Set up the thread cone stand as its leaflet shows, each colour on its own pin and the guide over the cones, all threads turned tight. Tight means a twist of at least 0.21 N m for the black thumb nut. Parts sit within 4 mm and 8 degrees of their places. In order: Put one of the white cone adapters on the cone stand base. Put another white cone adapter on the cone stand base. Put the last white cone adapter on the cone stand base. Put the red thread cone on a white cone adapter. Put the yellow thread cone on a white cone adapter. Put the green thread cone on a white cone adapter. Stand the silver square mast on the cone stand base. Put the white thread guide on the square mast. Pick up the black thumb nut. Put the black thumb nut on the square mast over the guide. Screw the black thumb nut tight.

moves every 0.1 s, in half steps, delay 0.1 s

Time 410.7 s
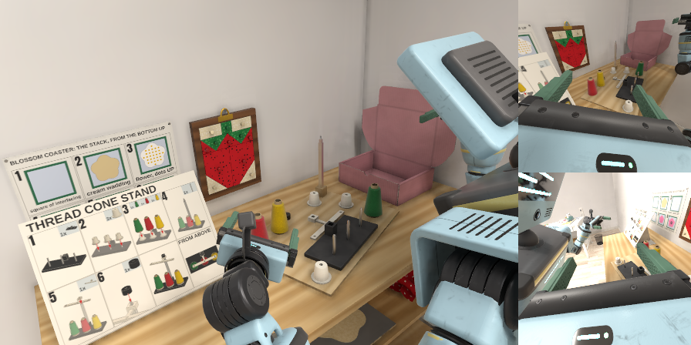C524 R615573470416507446446498584110e664643480 L496592393520507598594528479110e523645303

hold
B499502500
B497506501
B494512501
B491518501
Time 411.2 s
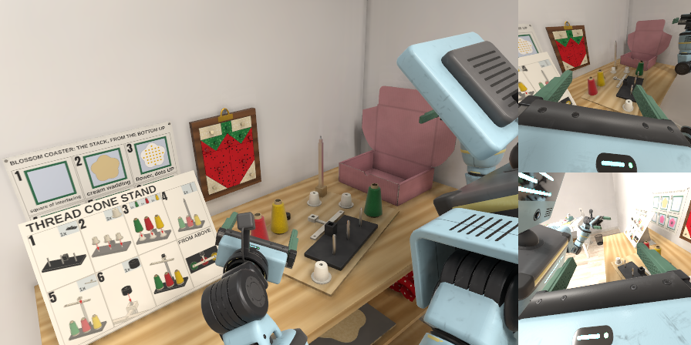C524 R614573469416507446446498584110e663643479 L495592391520507598594528479110e522645302

B488523502
B485527503
B483530503
B482533502
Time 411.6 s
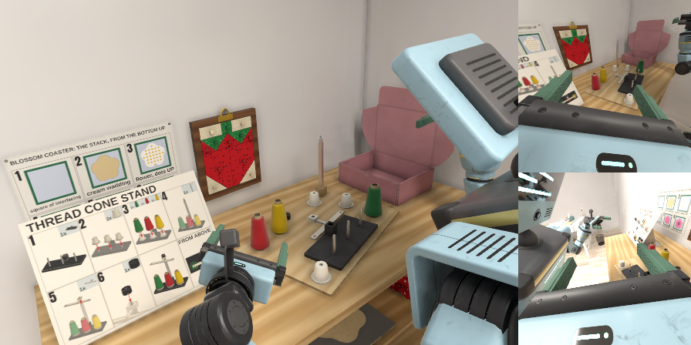C524 R608573458416507446445498584110e657643470 L489592380519507598594528480110e517645292

B482535503
B481535503
B481535503
B482534503
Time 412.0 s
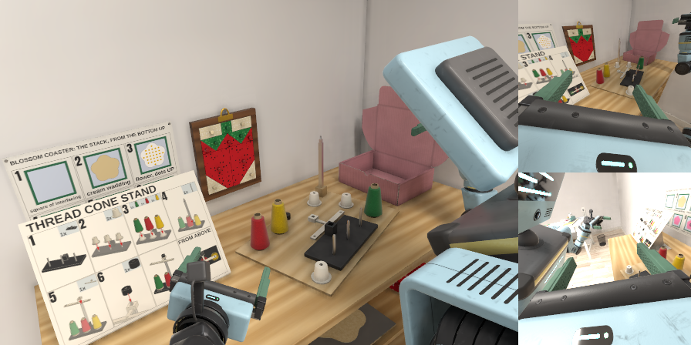C524 R599573442417507445445498583110e648643455 L480592363518507598594528481110e510645276

B484531503
B486527502
B488523502
B490518502
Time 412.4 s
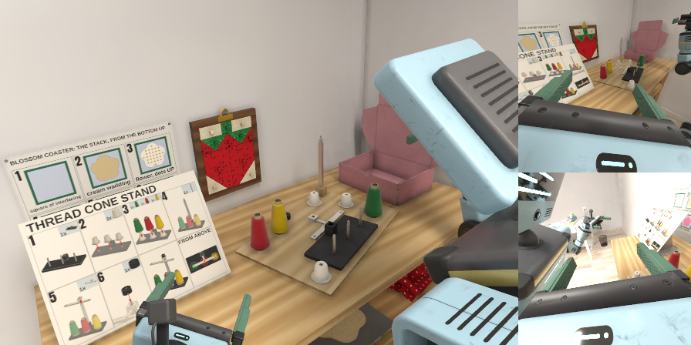C524 R591573429417507444444498583110e640643441 L473592349517507598594528481110e503645262

B493513501
B496507500
hold
hold
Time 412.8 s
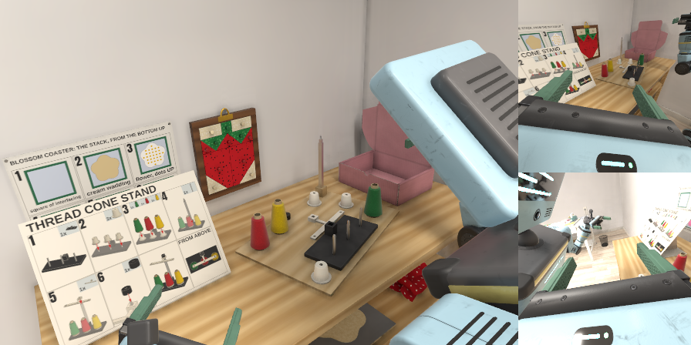C524 R588573424417507444444498583110e636643435 L470592344517507598594528482110e500645255

hold
hold
hold
R492512500503504497460e520506501
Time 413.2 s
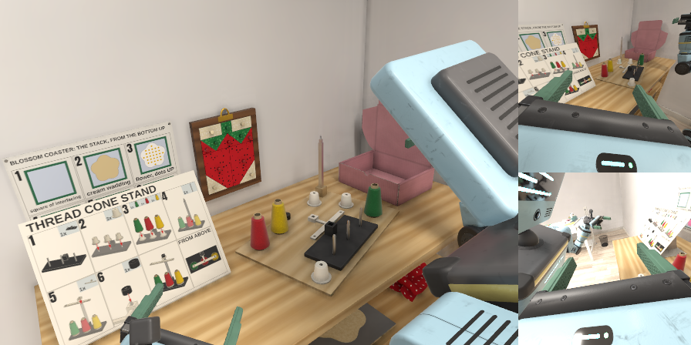C524 R588573424417507444444498583110e636643436 L471592344517507598594528482110e500645255

R479526501504508493460e538512503
R462548500506516486460
R446568501509524483460
R438578501511526479500
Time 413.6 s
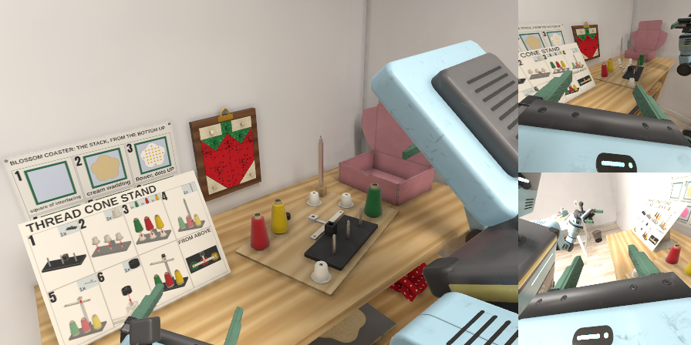C524 R582581424414516452451498587075e642646435 L471592344517507598594528482110e500645255

R435582501509528478500
R433586502508528476500e504524477
R433588502508528476500e495524477
R432586501506528475500e491520478
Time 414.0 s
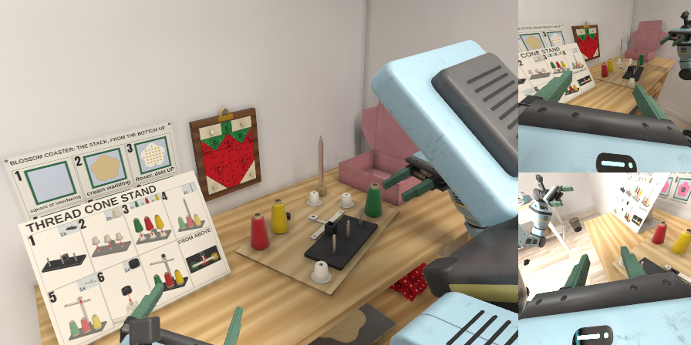C524 R567599425410533472470499595056e644651431 L471592344517507598594528482110e500645255

R432586501504530475500e486516480
R432588504504530475500e481516480
R431590502502528476500
R432588501501526477500
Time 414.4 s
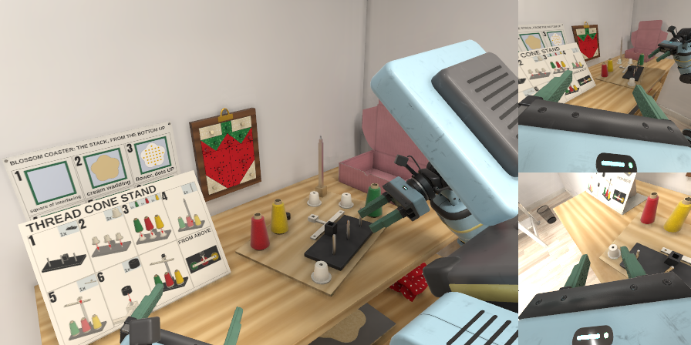C524 R553618425414551492491500600056e641655426 L471592344517507598594528482110e500645255

R435586501501524477500
R442574502499520482500
R452556501499514487500
R469534502500508494500
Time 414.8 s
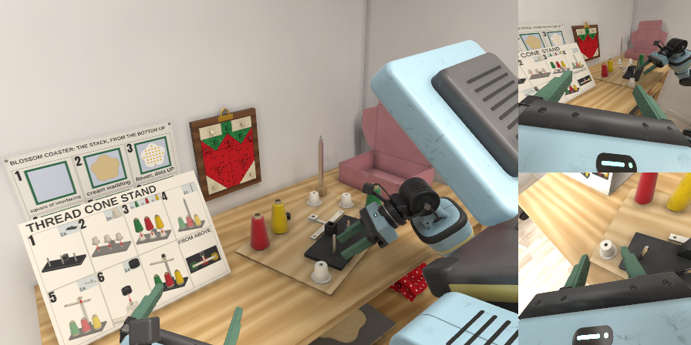C524 R539635426422563505507500600056e635658422 L471592344517507598594528482110e500645255

R484516501
R496508501500502500500
hold
hold
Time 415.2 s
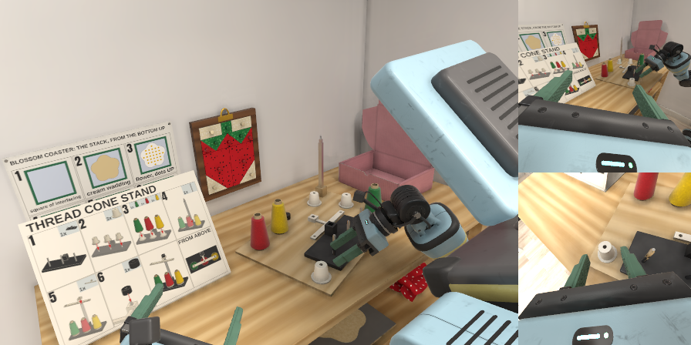C524 R536639426423564507509500600056e633658420 L471592344517507598594528482110e500645255

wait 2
R492510500
R482520501
R469532502
R460540504
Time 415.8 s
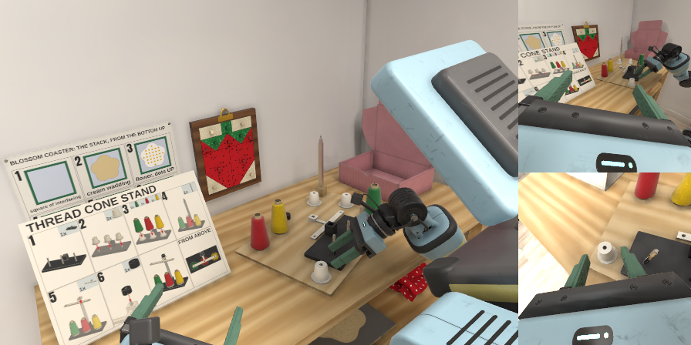C524 R534641426424564507509500600056e632659419 L471592344517507598594528482110e500645255

R462540503
R470532503500500500460
R482518501500500500460
R492508500500500500460
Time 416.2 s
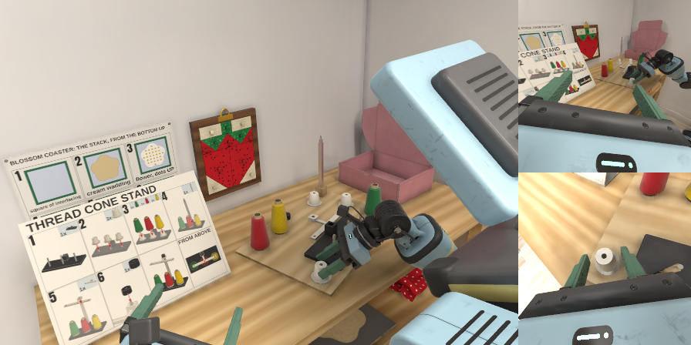C524 R526649427424564507509500600053e630660417 L471592344517507598594528482110e500645255

R497504500500500500462
R499502501
hold
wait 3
R500492500e492500497
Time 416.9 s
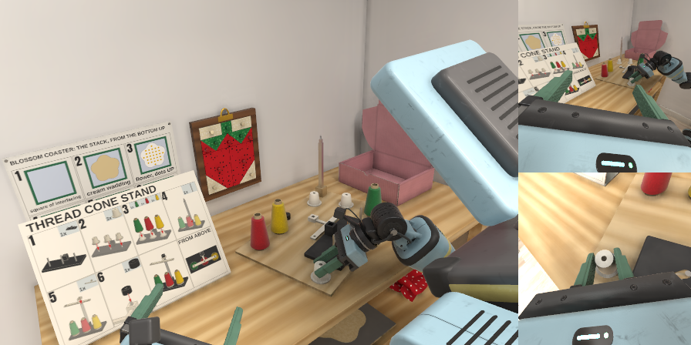C524 R525650427424564507509500600033e629660417 L471592344517507598594528482110e500645255

R501476501500502500500
R513448507500510500500
R528428518500520500500
R550428530500534500500e498474530
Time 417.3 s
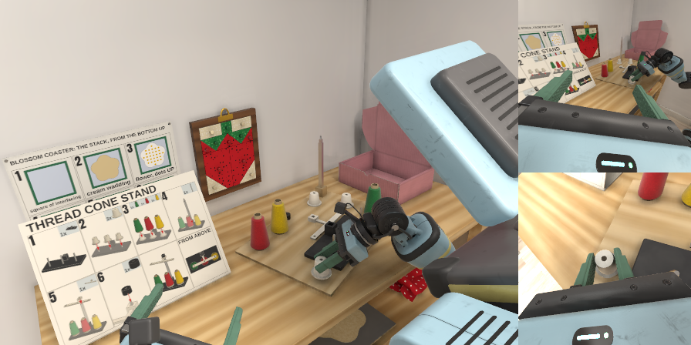C524 R526644428424564509512500599033e627658417 L470592344517507598594528482110e500645255

R569434542500546500500e518462551
R581444551499554499500e533448570
R586452554499560499500e536438573
R587462558500562497500e537434569
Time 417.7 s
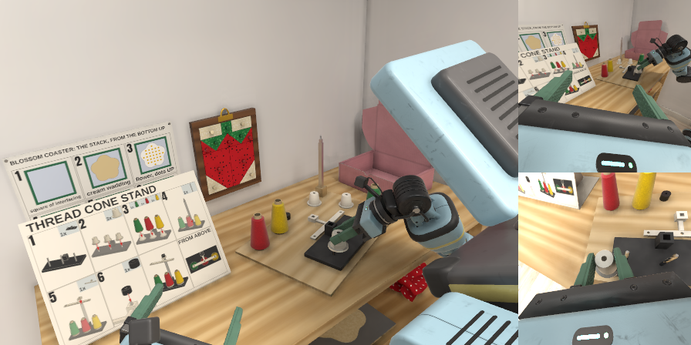C524 R540630436431564533543500590033e630651428 L471592344517507598594528482110e500645255

R583474559500558497500e539434562
R565492557500548500500e537448545
R545506548500538500500e532466528
R523510530500522500500e521478516
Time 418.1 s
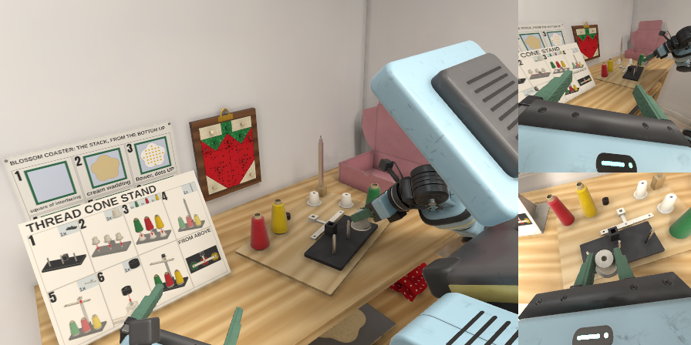C524 R557624448450564558576500565033e639638440 L471592344517507598594528482110e500645255

R505510514e515486510
R500506506e510488507
R500502503499500499500e507488507
Re503492506
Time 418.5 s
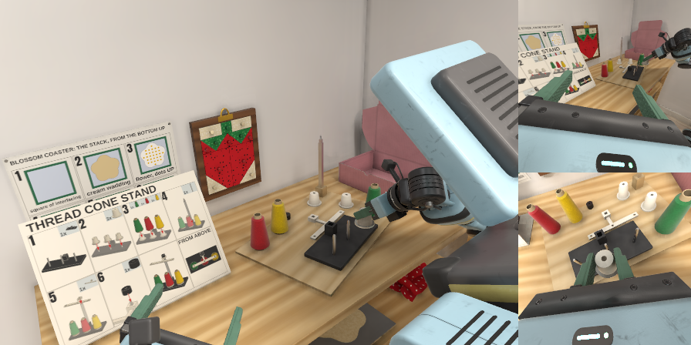C524 R560626452456564563582500557033e643634443 L471592344517507598594528482110e500645255

hold
hold
hold
R494502508e503492503
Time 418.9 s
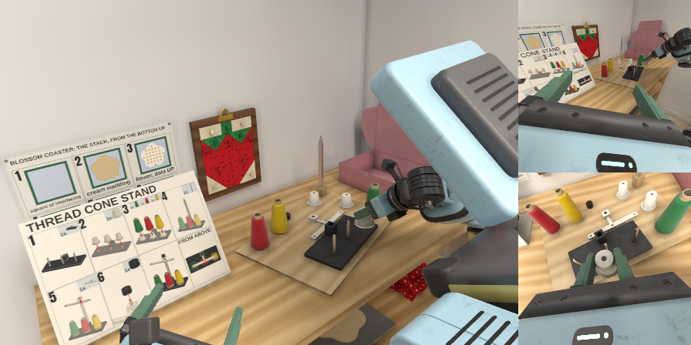C524 R560626452456565563582500557033e643633444 L471592344517507598594528482110e500645255

R487502518e504484507
R481504529e505474511
R475506535e507470516
R473508536e505468514
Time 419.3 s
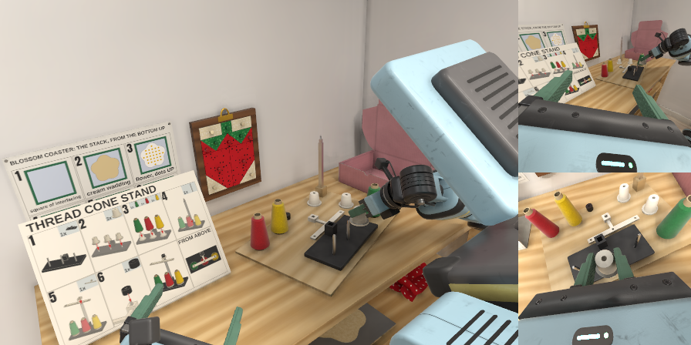C524 R557626457457565563582500557033e643630445 L471592344517507598594528482110e500645255

R475508535e505470514
R484508524e507476510
R493510513e505488506
R497512506e507498502
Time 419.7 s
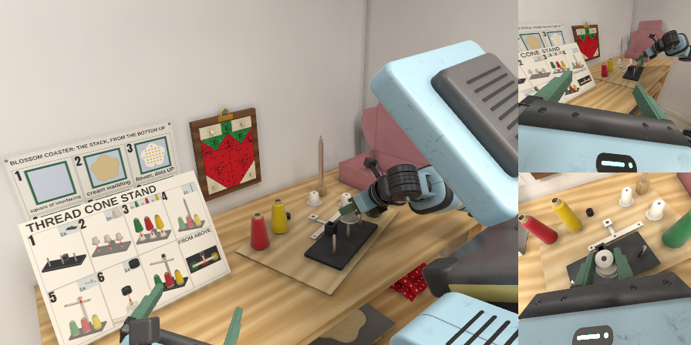C524 R552628463457564563582500557033e644623448 L471592344517507598594528482110e500645255

R499516501
R500514500
R501514499
hold
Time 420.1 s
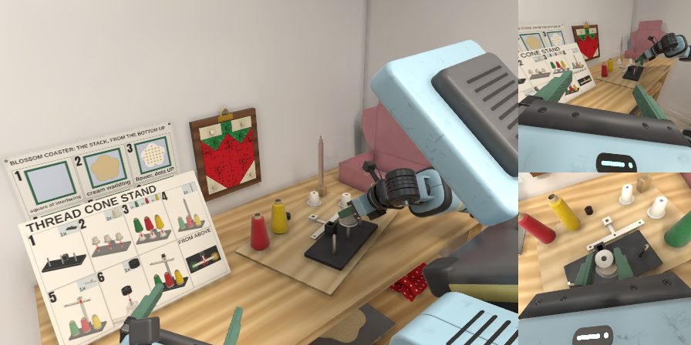C524 R552631464456564563582500557033e645624448 L471592344517507598594528482110e500645255

R500502500
hold
hold
R500514500
R500530500
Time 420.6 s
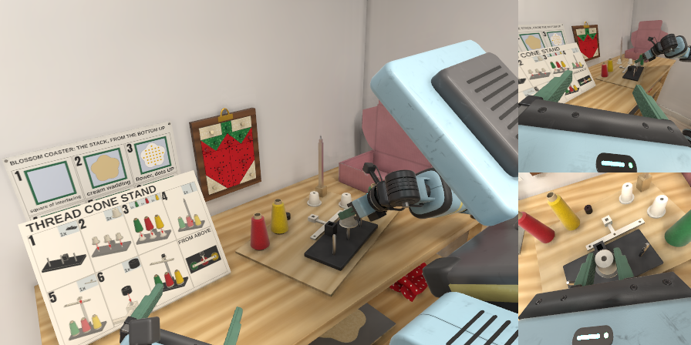C524 R552632464456564563582500557033e646624448 L471592344517507598594528482110e500645255

R501542499
R501548499
R500548500
R500542500
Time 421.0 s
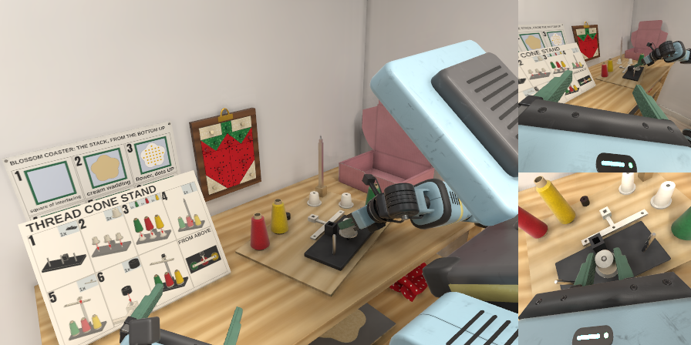C524 R552641464456564563582500557033e648629446 L471592344517507598594528482110e500645255

R500528500
R500516500
R500510500
hold
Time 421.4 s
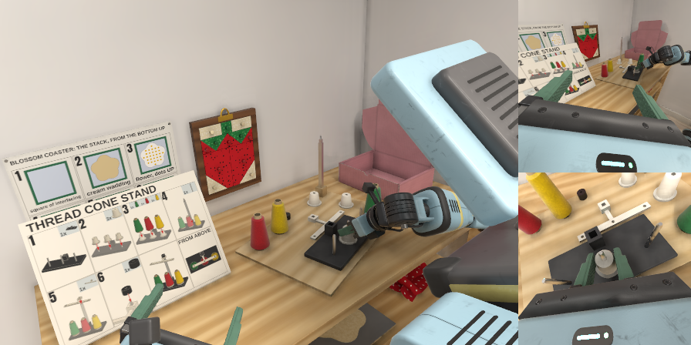C524 R552646464456564563582500557033e649631445 L471592344517507598594528482110e500645255

hold
R500510500499500499517
hold
hold
hold
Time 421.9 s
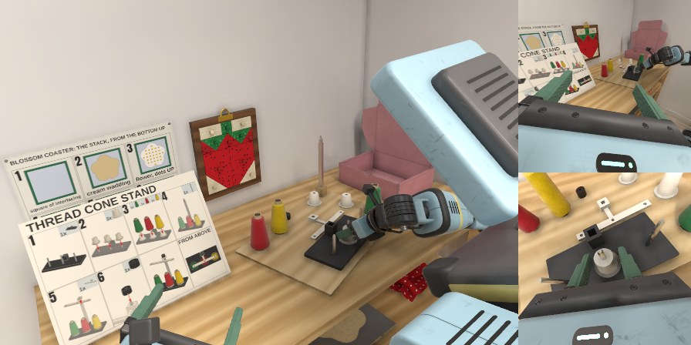C524 R552647464457564563582500557050e649632445 L471592344517507598594528482110e500645255

R503494494
R507488490
R515474481
R522458468
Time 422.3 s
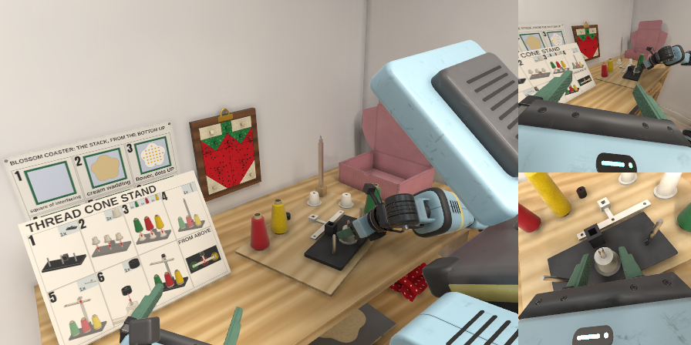C524 R553646462456564563582500557050e649632445 L471592344517507598594528482110e500645255

R528448477500510500506e495466515
R527442508500526500500e482440522
R521450546499542499500e470426523
R513468578499554499500e460422519
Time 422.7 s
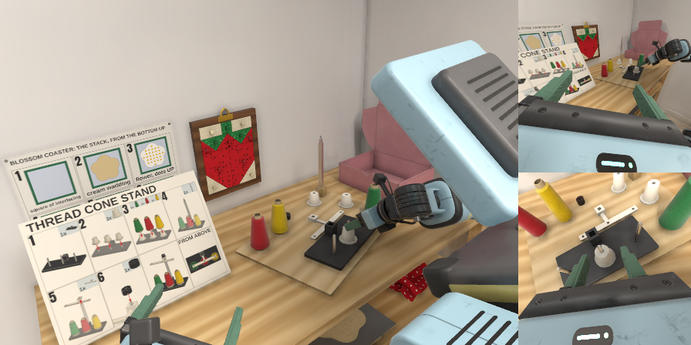C524 R558635459462564567587500549056e648624448 L471592344517507598594528482110e500645255

R506486596499560499500e457424513
R503494602500560500500e453428506
R503502602500556500500e449436498
R503508599500554500500e442442491
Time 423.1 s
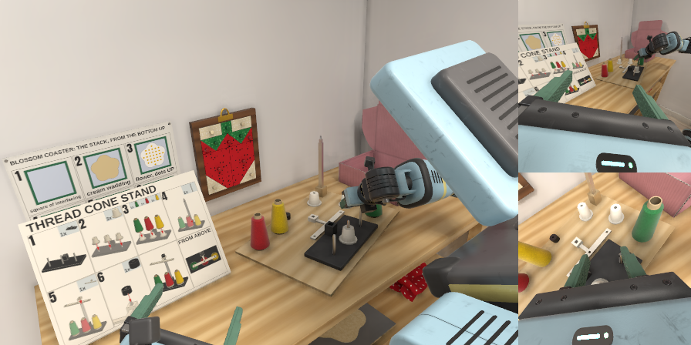C524 R560631478493565576600500509056e639608451 L471592344517507598594528482110e500645255

R503512593500550500500e440450485
R504518586500542500500e438460481
R505520578500536500500e434480477
R505522567501528501500
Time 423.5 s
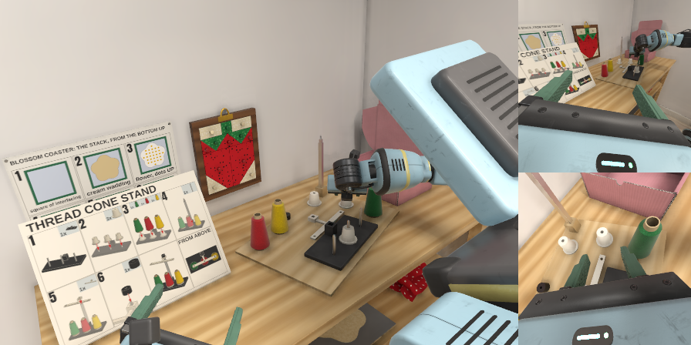C524 R561634499522565573596500472056e626597448 L470592344517507598594528482110e500645255

R506528550501518501500
R505522528
R501514510
R500508503
